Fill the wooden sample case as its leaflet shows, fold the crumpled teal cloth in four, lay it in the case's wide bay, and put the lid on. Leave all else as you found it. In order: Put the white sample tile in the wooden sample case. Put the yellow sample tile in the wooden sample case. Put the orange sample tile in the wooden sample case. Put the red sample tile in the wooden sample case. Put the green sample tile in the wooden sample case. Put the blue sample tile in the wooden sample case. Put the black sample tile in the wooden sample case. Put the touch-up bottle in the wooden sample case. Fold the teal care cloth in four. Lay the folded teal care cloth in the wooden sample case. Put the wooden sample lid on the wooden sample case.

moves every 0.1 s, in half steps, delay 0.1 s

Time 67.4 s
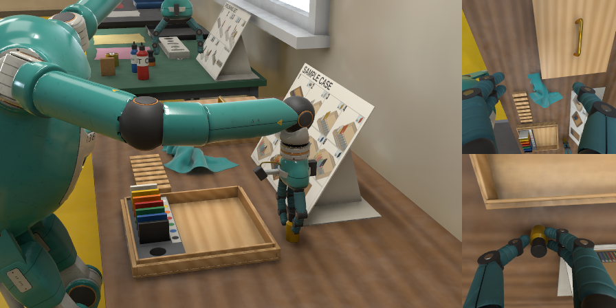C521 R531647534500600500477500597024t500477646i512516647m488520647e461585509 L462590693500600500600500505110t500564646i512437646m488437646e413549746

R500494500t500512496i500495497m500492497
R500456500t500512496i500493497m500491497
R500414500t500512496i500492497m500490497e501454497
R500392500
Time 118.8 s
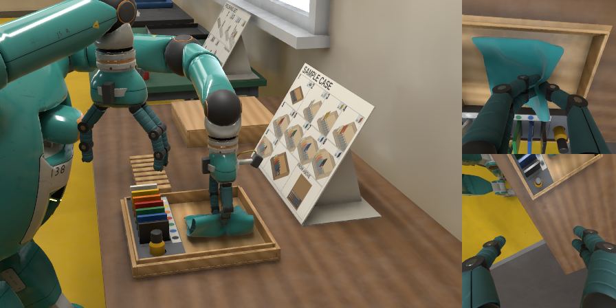C521 R455590482500600500597500476109t500436645i512563647m488563646e401550433 L495645532500600500523500403000t500507645i512495646m488494646e473575604

L508524463m500512495
L505514479t500493496i500504498m500505497
Lt500507499i500491500m500492499
L500500500500500500500t500516500i500483500m500483500
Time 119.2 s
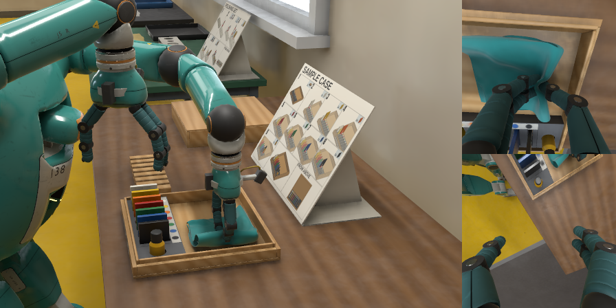C521 R455590482500600500597500476109t500436645i512563647m488563646e401550433 L496649525500600500523500403000t500508645i512494646m488494646e470579595

Lt500518501i500481501m500481501
Lt500513501i500487501m500487501
Lt500505500i500494500
Lt500501500
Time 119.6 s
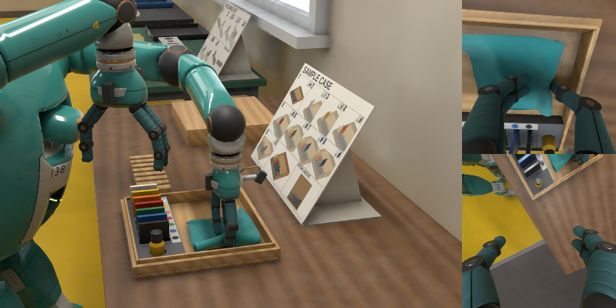C521 R455590482500600500597500476109t500436645i512563647m488563646e401550433 L496649525500600500523500403031t500525645i512477647m488477647e470579595

hold
hold
L501454502
L502408506t500498500i500502500m500502500
L501390523500494500500t500496499m500503499
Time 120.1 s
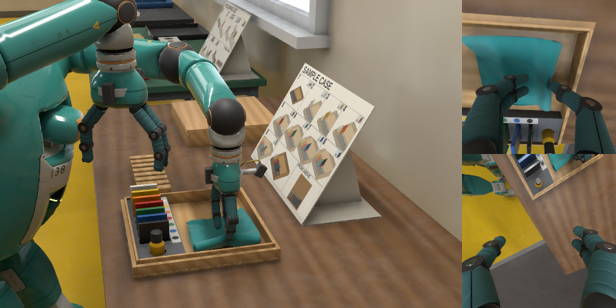C521 R455590482500600500597500476109t500436645i512563647m488563646e401550433 L496643526500600500523500403032t500525645i512476646m488476647e470577595

L497404546500490500500t500498500m500502500
L499420569500490500500t500496499i500502499m500503499
L500438580501490502500t500501500i500499500m500499500e510452585
L499464573501484502500i500500501m500500501e507470573
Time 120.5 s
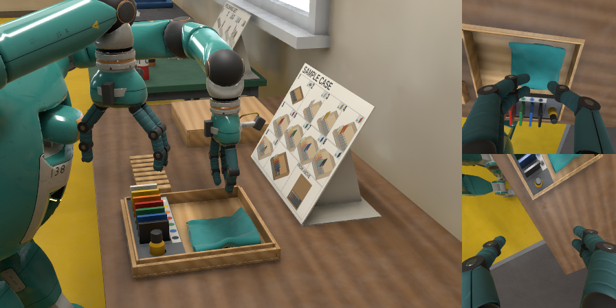C521 R455590482500600500597500476109t500436645i512563647m488563646e401550433 L496623537501600500529499404026t500522645i512478646m488479646e473565606

L500486563501478502500t500502501i500500501m500499501e504486563
L501500575501474502500
L501502597500472500500
L501500611500474500500
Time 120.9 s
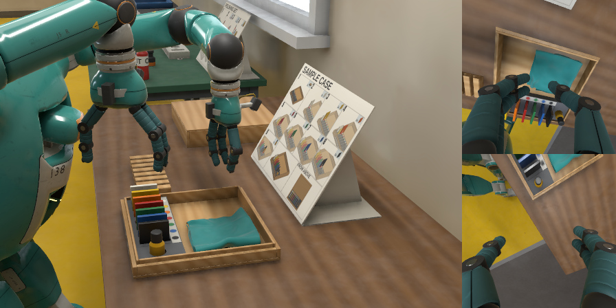C521 R455590481500600500597500476109t500436645i512563647m488563646e401550433 L496620553501600500545500411029t500524646i512478647m488478647e474560622

L499500612501474502500
L498500610501474502500
L500500609501474502500
L501500611501474502500
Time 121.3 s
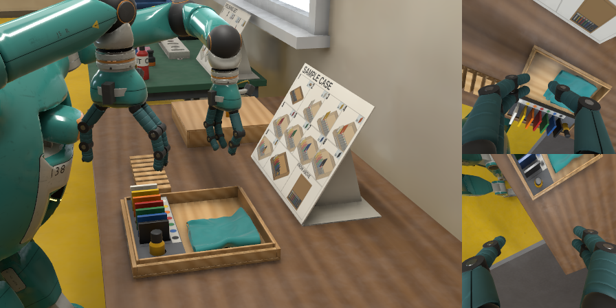C521 R455590482500600500597500476109t500436645i512563647m488563646e401550433 L496620577501600500561499421028t500523646i512478647m488478647e471559645

L499500612500474500500
L499500612500474500500e451490587
L500500609501474502500e446488581
L500500609501474502500
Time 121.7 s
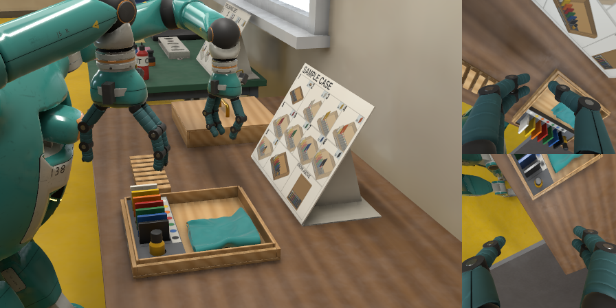C521 R455590482500600500597500476109t500436645i512563647m488563646e401550433 L496620601501600500576499435028t500523646i512478647m488478647e462558666

L498500610501474502500
L499498612500474500500
L498500610500474500500
L499500612500474500500
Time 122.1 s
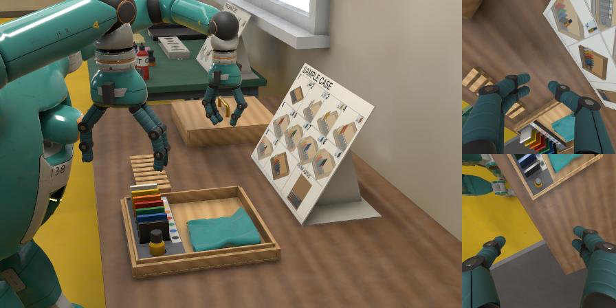C521 R455590482500600500597500476109t500436645i512563647m488563646e401550433 L496620625500600499587499451028t500523646i512478647m488478647e449557681

L501500611501474502500
L501500611503474501500
L498500610502474499500
L498500610500474500500
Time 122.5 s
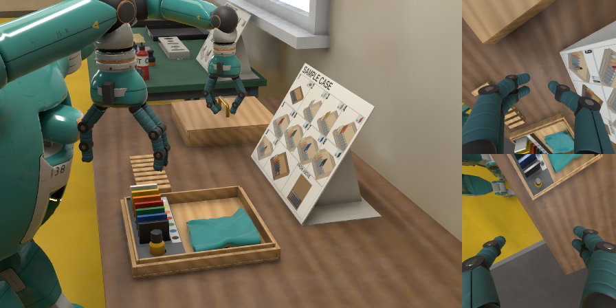C521 R455590482500600500597500476109t500436645i512563647m488563646e401550433 L496620649500600500595500469028t500523646i512478647m488478647e436557691

L498500610500474500500
L498500610502474499500
L499500612502474499500
L500500609500474500500
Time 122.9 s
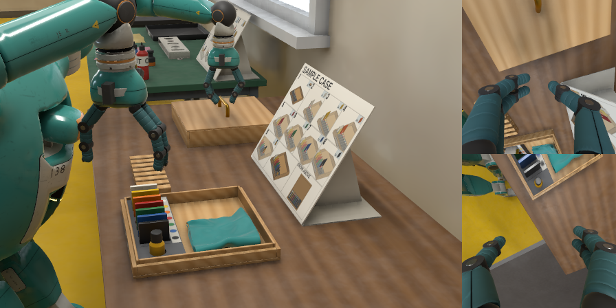C521 R455590482500600500597500476109t500436645i512563647m488563646e401550433 L496620673500600500599499488028t500523646i512478647m488478647e425556696

L500500609501474502500
L499500612501474502500
L499500608502474499500
L499500593502474499500
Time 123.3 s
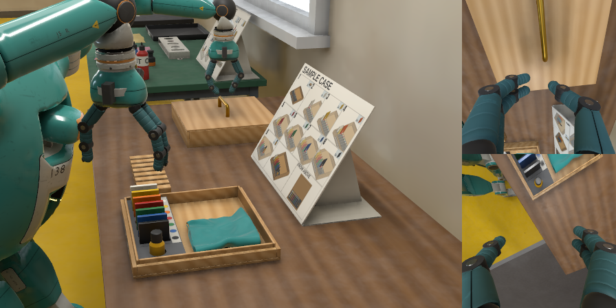C521 R455590482500600500597500476109t500436645i512563647m488563646e401550433 L496620697500600499600500508028t500523646i512478647m488478647e421556698

L497504577502474499500
L500524560500484500500
L501540548e514506495
L501532526
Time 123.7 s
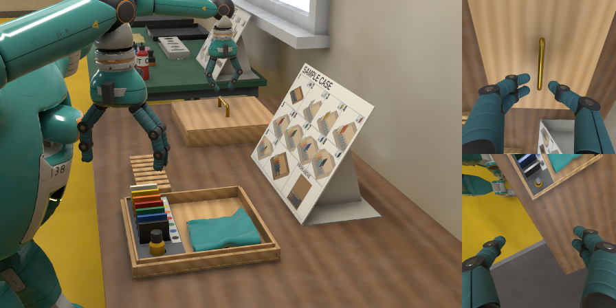C521 R455590482500600500597500476109t500436645i512563647m488563646e401550433 L496624713500600499597500522028t500523646i512478647m488478647e422557698

L501512509502500499500
hold
L500500500
hold
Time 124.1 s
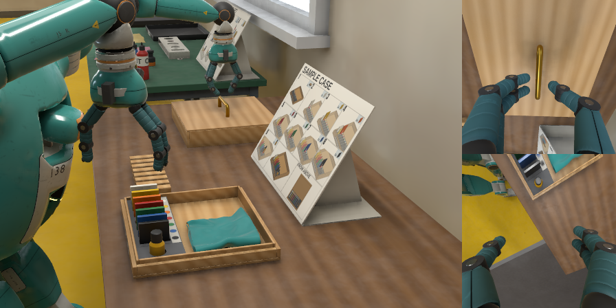C521 R455590482500600500597500476109t500436645i512563647m488563646e401550433 L496627715500600500598500522028t500523646i512478647m488478647e424558697

hold
L504520495
L506538491
L505542494
L502536499
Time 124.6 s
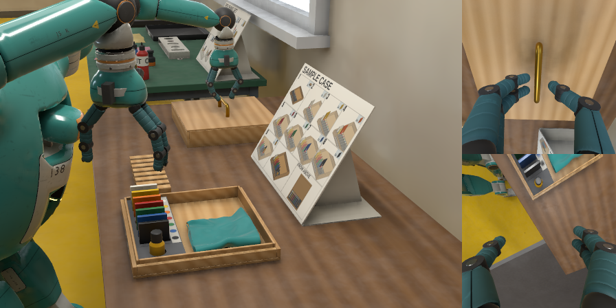C521 R455590482500600500597500476109t500436645i512563647m488563646e401550433 L497632714500600500598500522028t500523646i512478647m488478647e425559697

L500534500
L500532500
L500520500
L500508500
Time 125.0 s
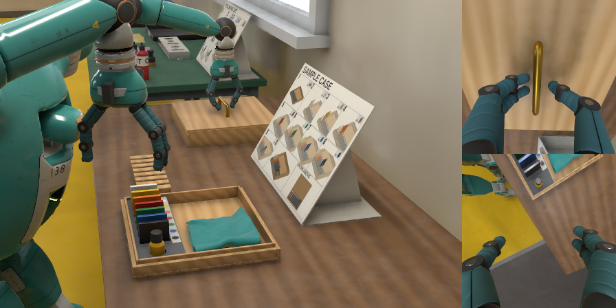C521 R455590482500600500597500476109t500436645i512563647m488563646e401550433 L497639714500600500598500522028t500523646i512478647m488478647e426561697

L500500500502498499500
Lt500495500i500504500m500505500
Li500505500m500506500
L500500500t500495500i500505500m500506500
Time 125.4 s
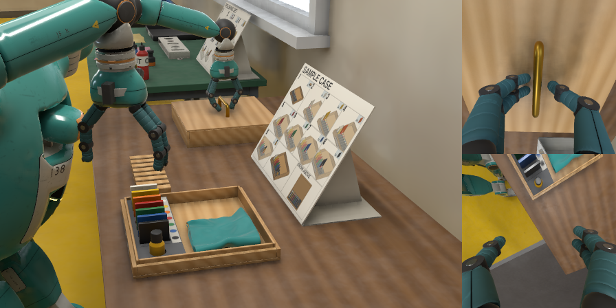C521 R455590482500600500597500476109t500436645i512563647m488563646e401550433 L497639714500600500597499523024t500521646i512479647m488480647e426561697

Lt500495500i500505500m500506500
Lt500495500i500505500m500506500
Lt500495500i500505500m500506500
Lt500495500i500505500m500506500
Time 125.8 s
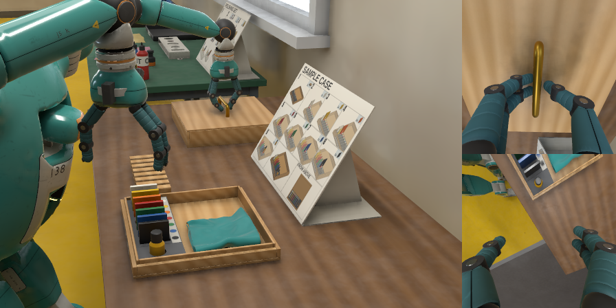C521 R455590482500600500597500476109t500436645i512563647m488563646e401550433 L497639714500600500597499523012t500515646i512485647m488487647e426561697

Lt500495500i500505500m500506500
Lt500495500i500505500m500506500
Lt500495500i500506500m500505500
Lt500495500i500506500
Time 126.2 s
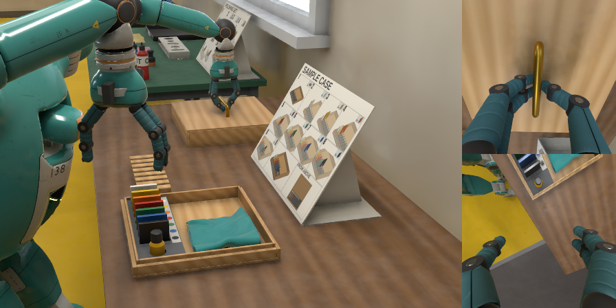C521 R455590482500600500597500476109t500436645i512563647m488563646e401550433 L497639714500600500597499523000t500509646i512491647m488493647e426561697

Lt500494498i500505498m500506498
Lt500486493i500511495m500511494
Lt500485492i500511494m500512494
Lt500485492i500511495m500514494
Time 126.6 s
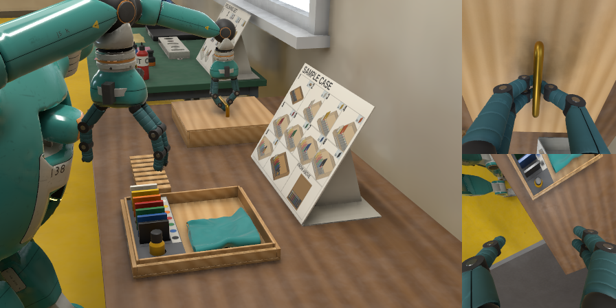C521 R455590482500600500597500476109t500436645i512563647m488563646e401550433 L497639714500600500597500523000t500504644i512497646m488497646e426561697

Lt500480488i500516492m500518491
Lt500480487m500518490
L500496500
L500478500
L500458500t500481488
L499436498500502500500i500515492
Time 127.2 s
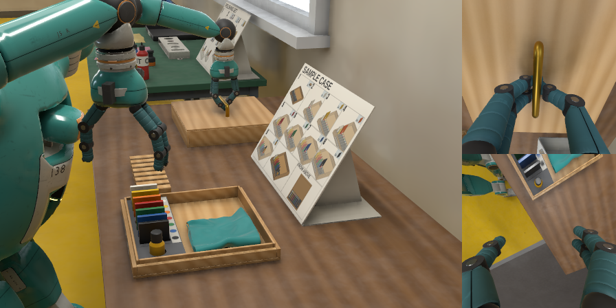C521 R455590482500600500597500476109t500436645i512563647m488563646e401550433 L497638714500600500597500523000t500502644i512498645m488499646e426561697

L499418498m500517491
L498404497500500500500
L494406487
L482432459
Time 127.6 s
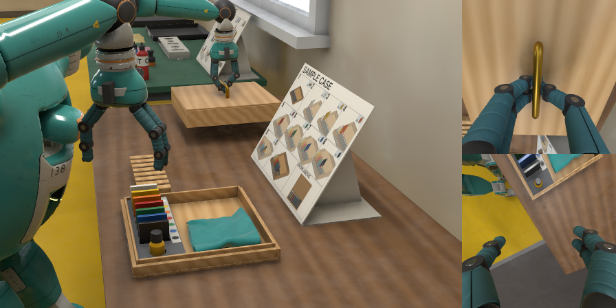C521 R455590482500600500597500476109t500436645i512563647m488563646e401550433 L497622714500600500598499522000t500502644i512498645m488499646e423557697

L468460429498500501500
L460482414
L458492410
L456496409
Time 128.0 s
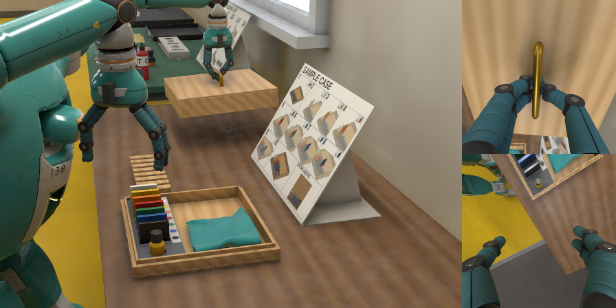C521 R455590482500600500597500476109t500436645i512563647m488563646e401550433 L491612701500600500597500522000t500502644i512498645m488499646e415553699

L457498406
L457498406
L457498406
L457496406e494504502
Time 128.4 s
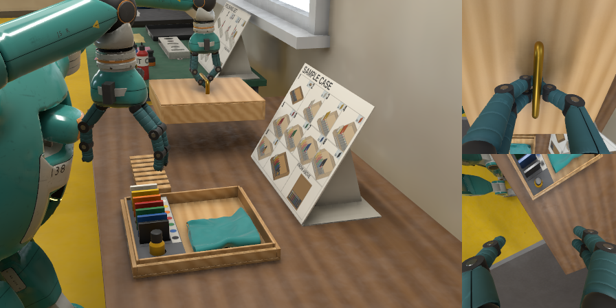C521 R455590482500600500597500476109t500436645i512563647m488563646e401550433 L481612681500600500597499522000t500502644i512498645m488499646e408551700

L457496406
L460496404
L461498405
L469498402
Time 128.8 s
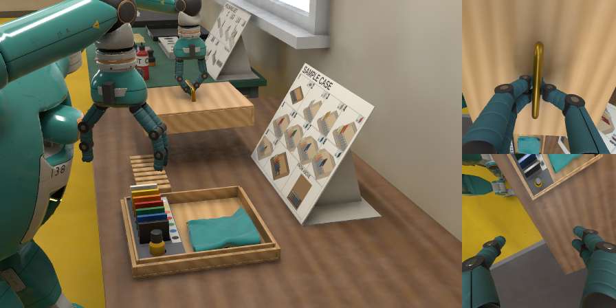C521 R455590482500600500597500476109t500436645i512563647m488563646e401550433 L472612661501600500597499522000t500502644i512498645m488499646e408551700

L475496401
L481496399
L485498396
L487498397
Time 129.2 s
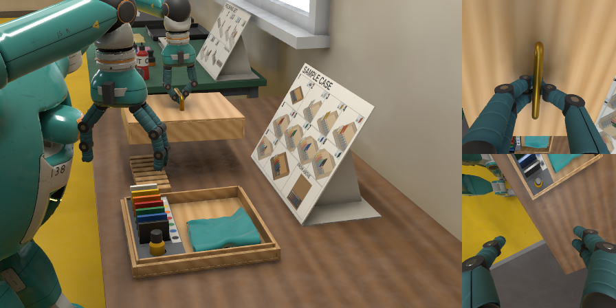C521 R455590482500600500597500476109t500436645i512563647m488563646e401550433 L466612640501600501597499522000t500502644i512498645m488499646e418552697

L490496398e590498455
L492496396e591492445
L491496395
L492496396
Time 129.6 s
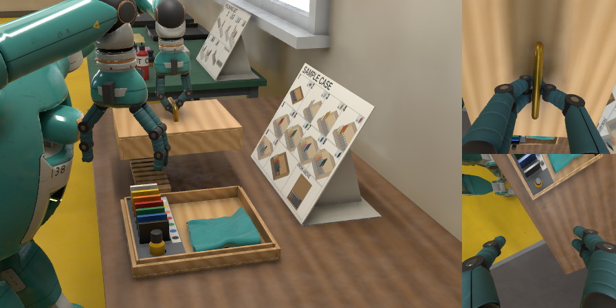C521 R455590482500600500597500476109t500436645i512563647m488563646e401550433 L464612618500600501597499522000t500502644i512498645m488499646e438551688

L496498399
L503498398
L510498398498500501500
L518498400e557498407
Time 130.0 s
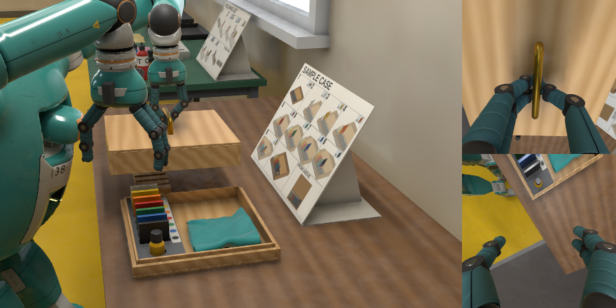C521 R455590482500600500597500476109t500436645i512563647m488563646e401550433 L463612596500600501597499522000t500502644i512498645m488499646e457551670

L524498401e548498404
L530498402e539498405
L534500404
L532500410
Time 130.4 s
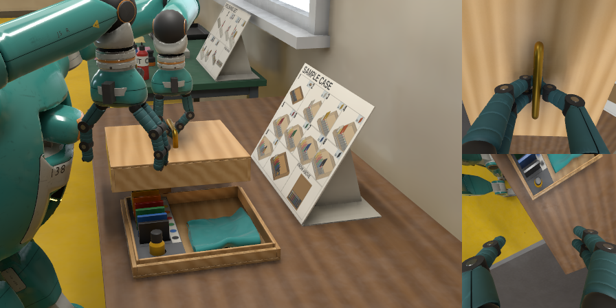C521 R455590482500600500597500476109t500436645i512563647m488563646e401550433 L468613574500600501597500522000t500502644i512498645m488499646e468551649

L531498415
L529498422
L524498430
L521498442
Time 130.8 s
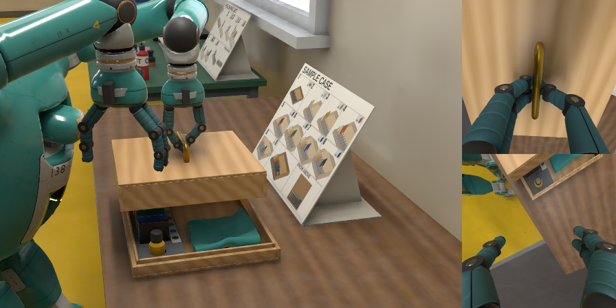C521 R455590482500600500597500476109t500436645i512563647m488563646e401550433 L475613555500600501597500522000t500502644i512498645m488499646e472553630

L518498451
L514498461
L511496470
L508496480
